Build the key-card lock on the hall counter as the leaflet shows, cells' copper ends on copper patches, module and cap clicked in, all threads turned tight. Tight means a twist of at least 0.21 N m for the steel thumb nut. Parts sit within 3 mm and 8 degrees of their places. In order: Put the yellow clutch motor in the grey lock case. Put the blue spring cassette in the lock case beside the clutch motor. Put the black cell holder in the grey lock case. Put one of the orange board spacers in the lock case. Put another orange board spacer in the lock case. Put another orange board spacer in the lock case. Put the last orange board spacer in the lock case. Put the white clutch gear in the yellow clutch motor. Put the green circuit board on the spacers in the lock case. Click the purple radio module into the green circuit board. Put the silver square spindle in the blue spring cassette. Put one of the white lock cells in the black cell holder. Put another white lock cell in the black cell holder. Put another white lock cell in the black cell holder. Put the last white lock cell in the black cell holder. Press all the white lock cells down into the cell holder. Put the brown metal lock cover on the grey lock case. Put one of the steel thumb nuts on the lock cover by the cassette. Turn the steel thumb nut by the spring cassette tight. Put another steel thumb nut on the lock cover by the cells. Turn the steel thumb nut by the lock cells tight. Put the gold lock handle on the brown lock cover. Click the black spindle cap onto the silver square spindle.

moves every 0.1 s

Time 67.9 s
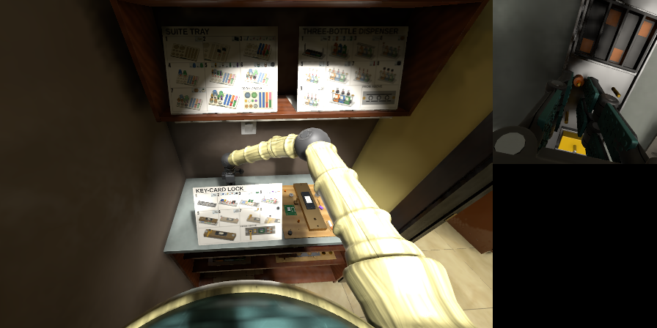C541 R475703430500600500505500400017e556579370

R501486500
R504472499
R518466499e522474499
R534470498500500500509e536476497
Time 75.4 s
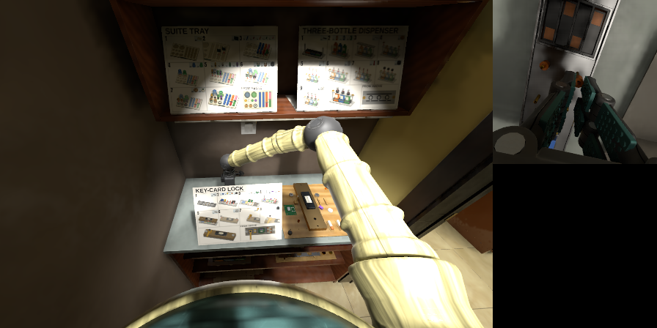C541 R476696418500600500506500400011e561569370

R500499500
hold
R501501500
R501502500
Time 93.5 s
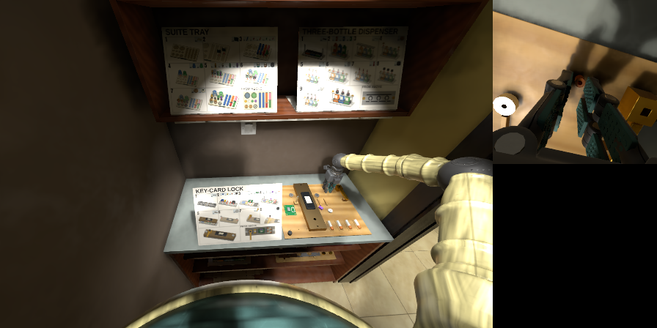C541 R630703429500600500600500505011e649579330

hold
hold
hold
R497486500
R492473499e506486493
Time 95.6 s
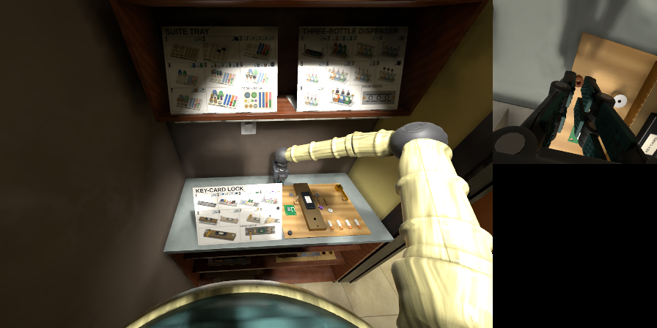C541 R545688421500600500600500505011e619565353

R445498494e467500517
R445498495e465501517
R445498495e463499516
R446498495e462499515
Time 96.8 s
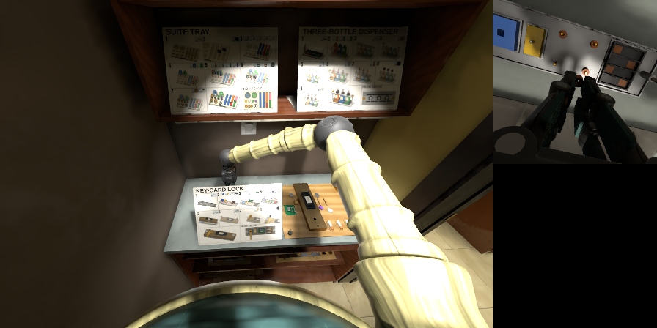C541 R474688414501600500600499505011e568569369

R473524498e473520503
R489523499e488517501
R498514500
hold
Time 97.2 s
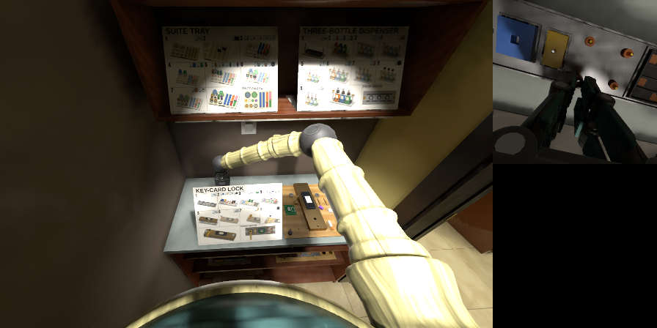C541 R467696413500600500600500505011e559576370

R501499500
hold
hold
hold
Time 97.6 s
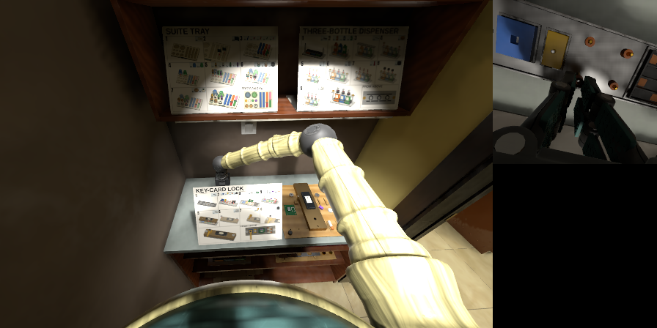C541 R467696414500600500600500505011e560575370

R501500500
R502500499
R501500499
hold
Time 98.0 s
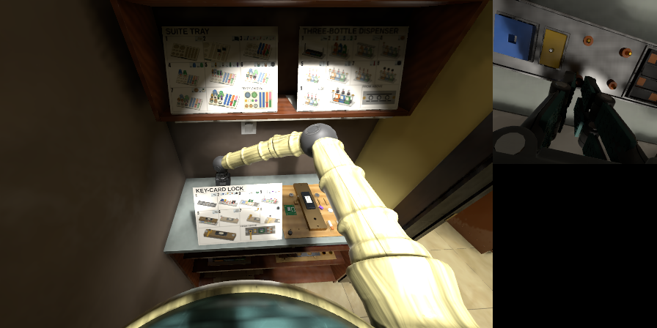C541 R467696414500600500600500505011e560575370

hold
R500501500
R500502500
R500503500
R500504500
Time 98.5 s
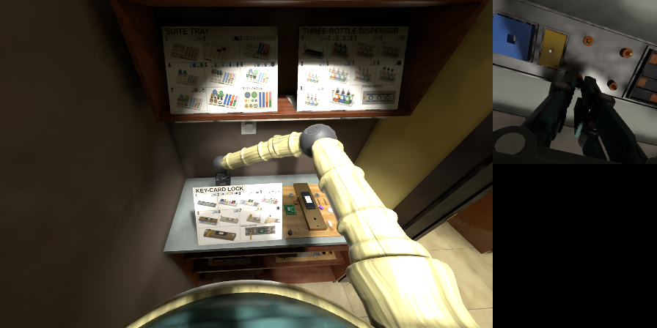C541 R467697414500600500600500505011e560576370

R500505500
R500505500
R500507500
R500501501500500500500
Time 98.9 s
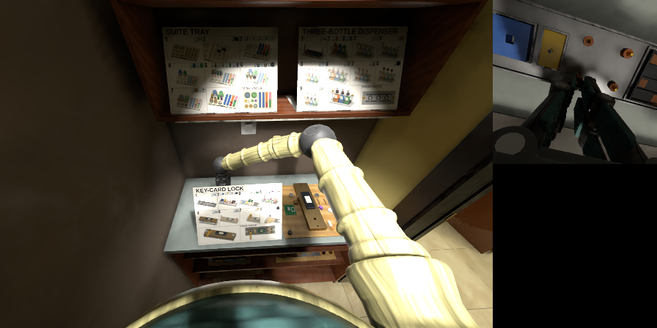C541 R467698414500600501600500505011e559576370

R500501500
hold
hold
hold
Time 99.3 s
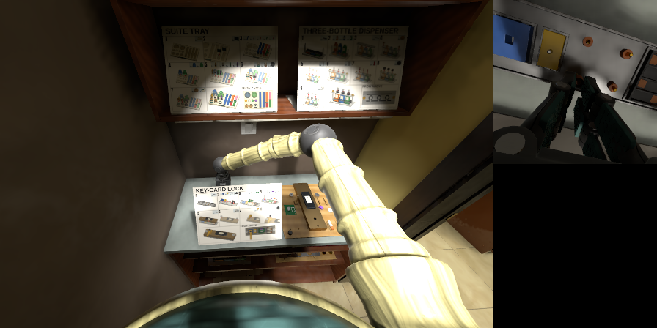C541 R467698414500600501600500505011e560576370

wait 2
R499500499
hold
R498501499
R499503500
R499504500
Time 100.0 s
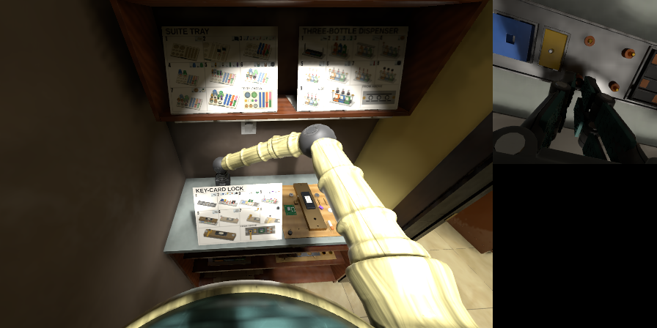C541 R467698414500600501600500505011e559576370

R500505500
R500505500
R500505500
R500504500
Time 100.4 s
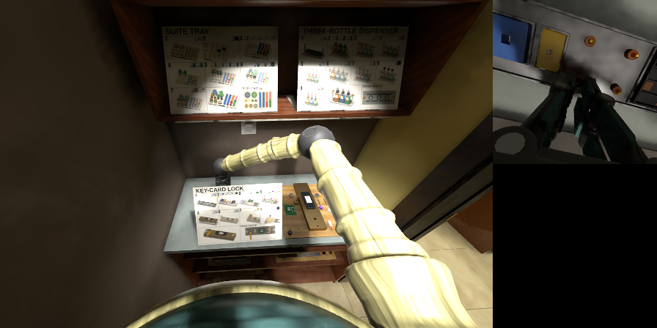C541 R467700414500600501600500505011e559577370

R500504500
R500505499
R500504499
R500503500
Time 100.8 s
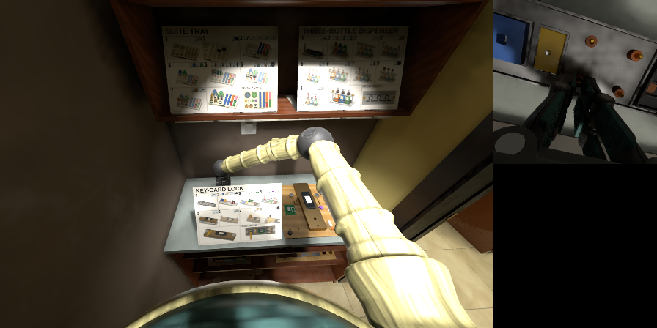C541 R467702413500600501600500505011e558578370

R500503500
hold
R500501499
hold
hold
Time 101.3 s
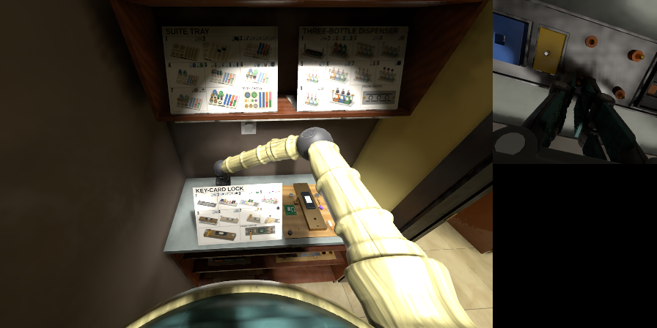C541 R467703414500600501600500505011e558579370

R500501500499500499510
R500501500499500499506
hold
hold
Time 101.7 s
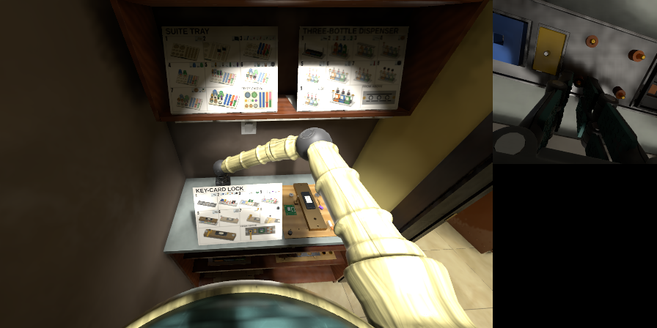C541 R467703414501600500600499505017e557579370

hold
hold
R500487500e506493500
R503474500
R513465502
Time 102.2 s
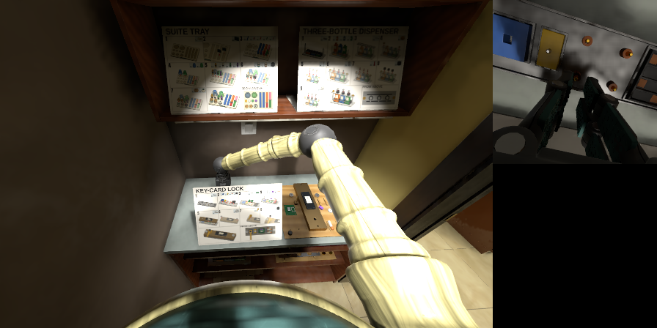C541 R468696413501600500600499505017e559576370

R526464504500500500520e530475497
R540475508e538483496
R548489510e541489494
R552496511e541493493
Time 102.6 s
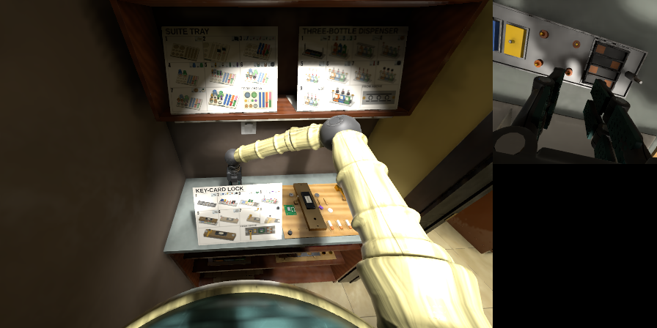C541 R486687417500600500600500505037e574567368

R551497510e540495492
R552497509e539496491
R553497510e538497490
R552498510e537499489
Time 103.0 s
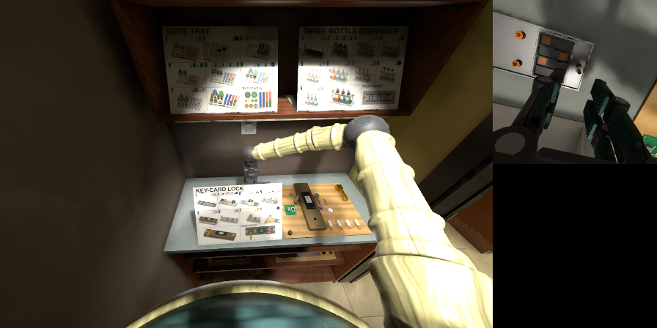C541 R509686422500600500600500505037e592566364

R552497510
R552498507
R551497505e536498485
R552497501e538500483
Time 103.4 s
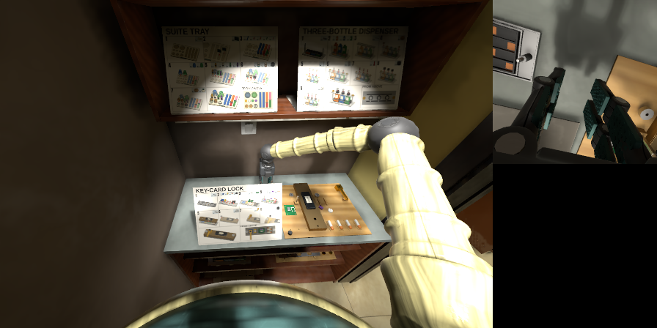C541 R532685425500600500600500505037e607564359

R553497497
R552497493
R551497489e538495477
R550497484e540497474
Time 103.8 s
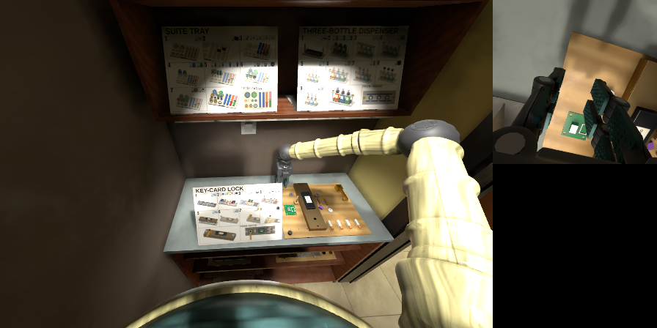C541 R555683421500600500600500505037e624562349

R549497480e538495473
R548497479e538496471
R547497478
R548498477
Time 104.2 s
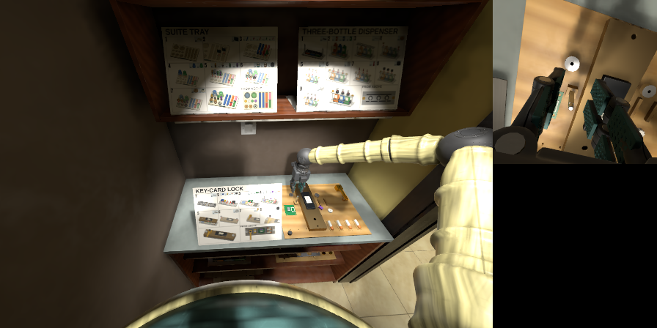C541 R576683412500600500600500505037e641561337

R547497478e535500466
R547497478
R548497478
R547497478e530502463
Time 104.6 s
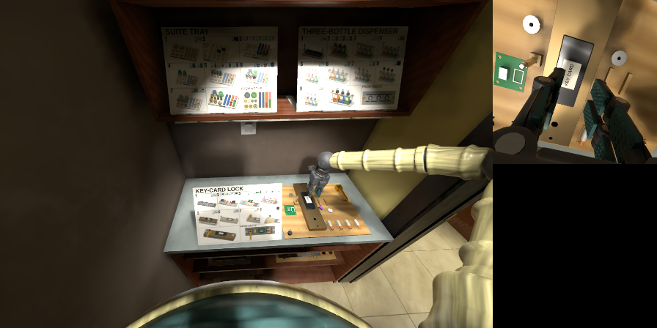C541 R597682402500600500600500505037e655560321

R547498478e529507462
R547501478
R545507478
R536521483
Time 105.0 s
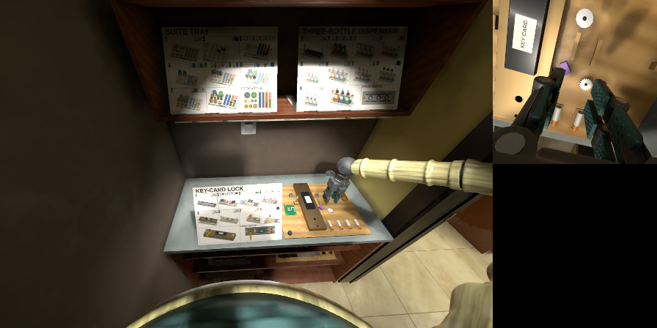C541 R617684393500600500600500505037e667563305

R525534489
R513535494e501514501
R503526498500500500500
R500513499
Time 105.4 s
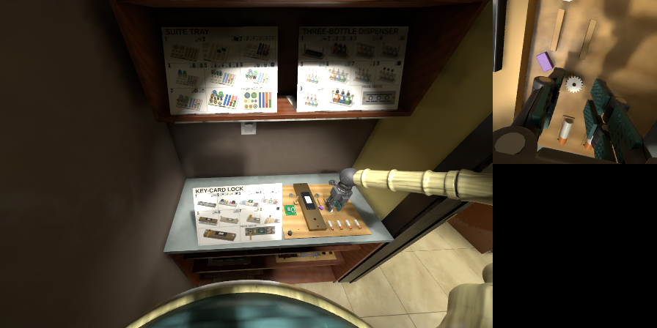C541 R622698391500600500600500505037e668569304

hold
hold
hold
hold
hold
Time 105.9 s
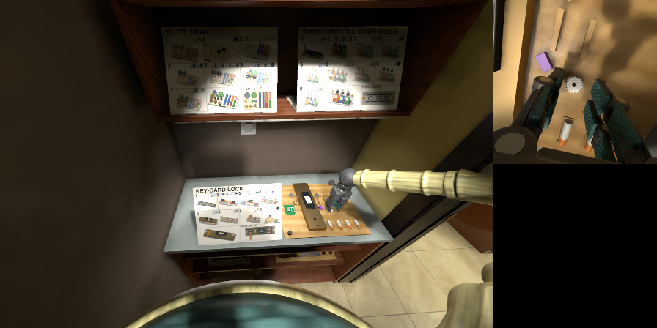C541 R622697391500600500600500505037e668569305

hold
R498499500
hold
hold
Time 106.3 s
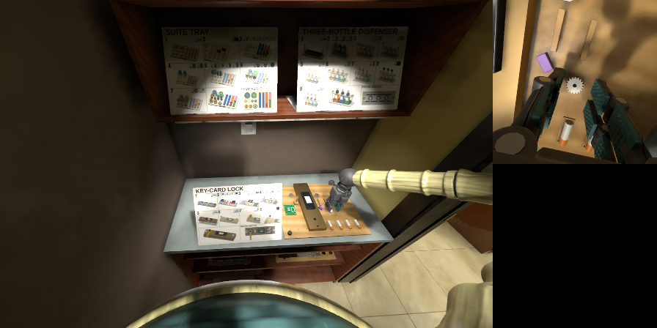C541 R622697391500600500600500505037e668569305

hold
R499507499
R498514500
R498515500
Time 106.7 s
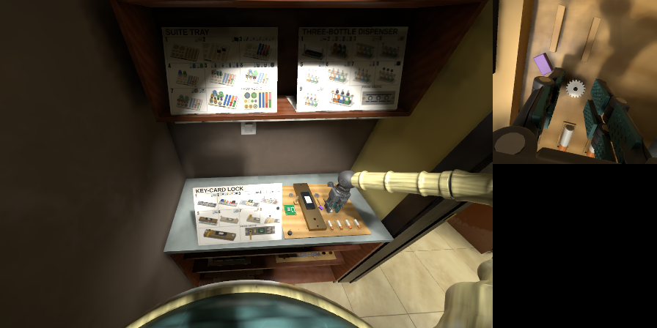C541 R622701391500600500600500505037e667570307

R499512501
R500507499
hold
hold
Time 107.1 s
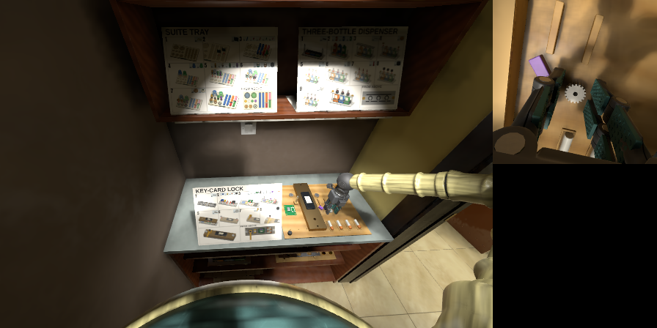C541 R622704391500600500600500505037e666571308

hold
R499499500500500500476
hold
hold
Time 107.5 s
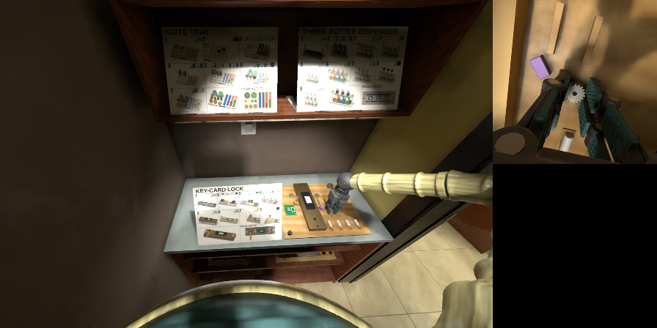C541 R622704391500600500600500505023e666571308

hold
R499500500
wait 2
R499487500
R499472500e507491487
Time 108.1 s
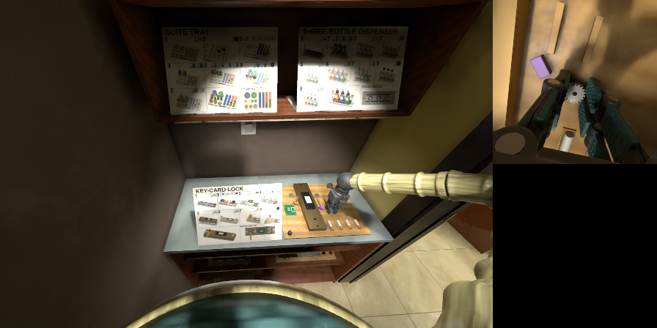C541 R622702391500600500600500505023e666570307

R495459502e507488486
R488455505e504488491
R475463513
R463475521
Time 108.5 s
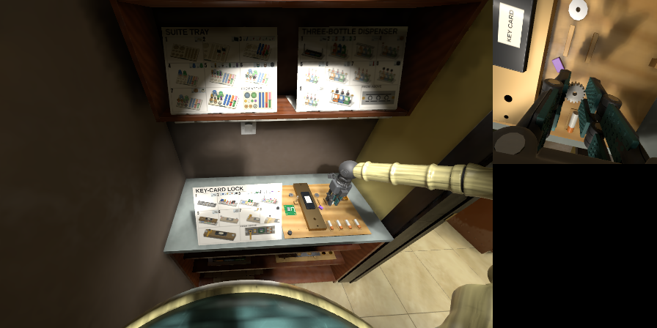C541 R617685394500600500600500505023e667565305

R455489526
R453497526e472493539
R453501525e471497538
R453501525e470501537
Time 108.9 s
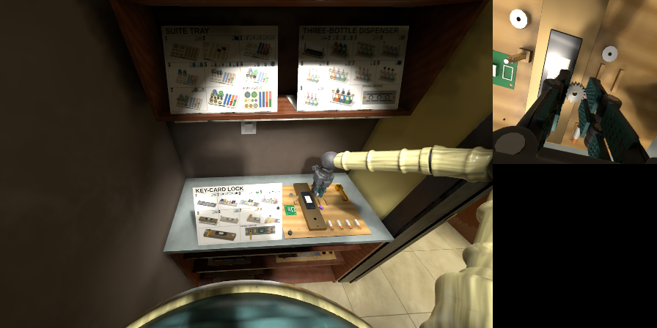C541 R597682405500600499600500505023e656561321

R453501526
R453502526
R453501526e466503533
R453501525e465504531
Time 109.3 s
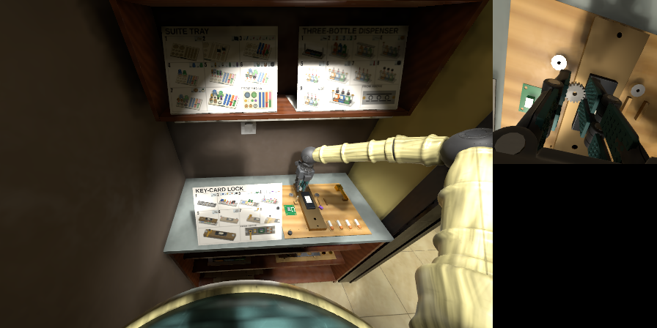C541 R577683416500600499600500505023e641561337

R453501523e463503530
R451501521e464504527
R450502517e463505526
R449501514e463505524
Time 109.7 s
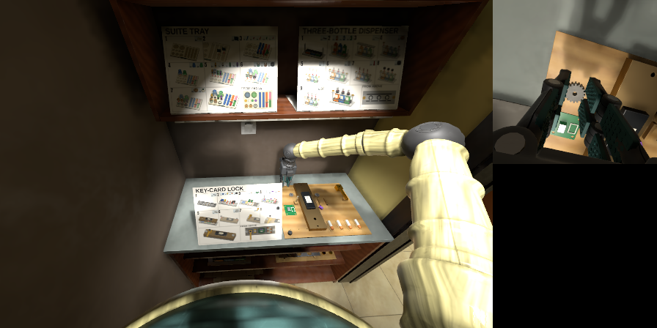C541 R555684425500600499600500505023e624563349

R448501510e464504521
R448501506e463503520
R447501501e465501517
R447501498e465503516
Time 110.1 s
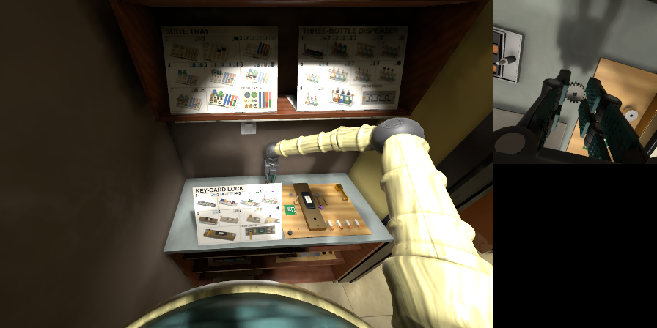C541 R533685428500600500600500505023e608564358

R447502497e464504515
R446502496e463505514
R446501496e463502512
R447501496e462503511
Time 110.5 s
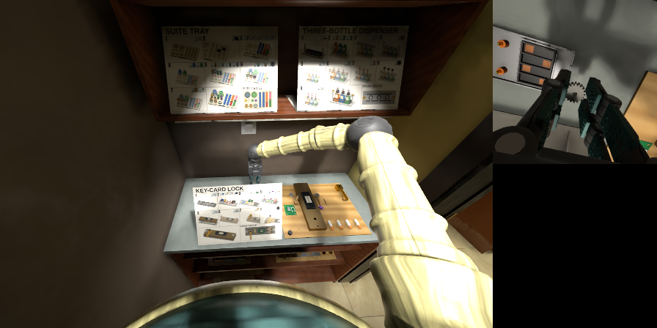C541 R509686427500600500600500505023e591566364

R448501496e462505510
R448502496e460506509
R448501497e458505508
R447502496e459507506
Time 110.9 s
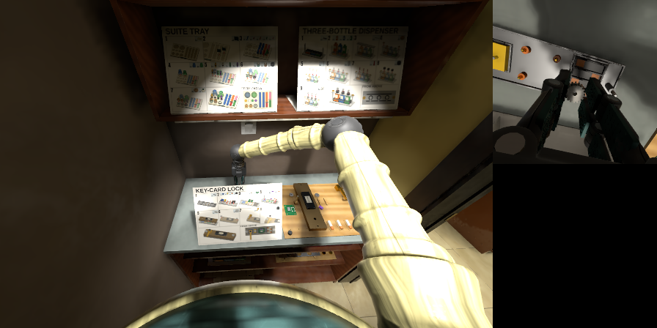C541 R486686425500600499600500505023e573568368

R447501496e459510505
R448502496e459510503
R451508497e458514502
R456515497
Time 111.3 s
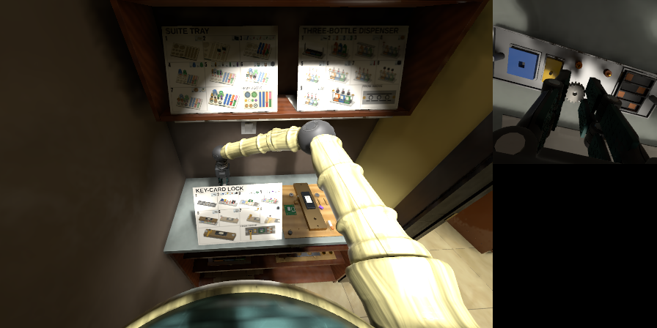C541 R464688424500600499600500505023e555573370

R472521498
R488522499
R498513500
hold
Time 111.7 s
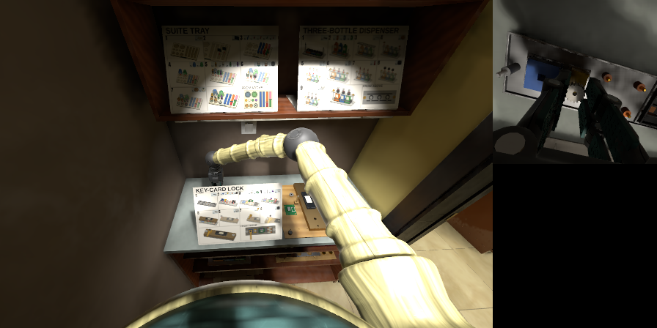C541 R456696423500600500600500505023e546579370

hold
hold
hold
R501501500
